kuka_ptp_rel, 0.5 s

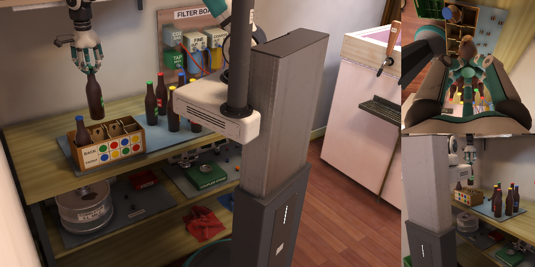R joints -23 32 91 0 58 84, 598 224 371, -1 -1 -100, 48 -88 0, 20, tips 0 -19 146, 17 -6 147, 11 14 146, -11 14 147, -18 -6 146. Torso joints 862. Base. Camera -579 899 888, 57 -63 -52, -73 -68 1

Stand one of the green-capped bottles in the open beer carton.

PTP_REL {A1 -5.75, A2 7.84, A3 -10.59, A4 -0.01, A5 2.60, A6 4.64}
GRIP(5.4)
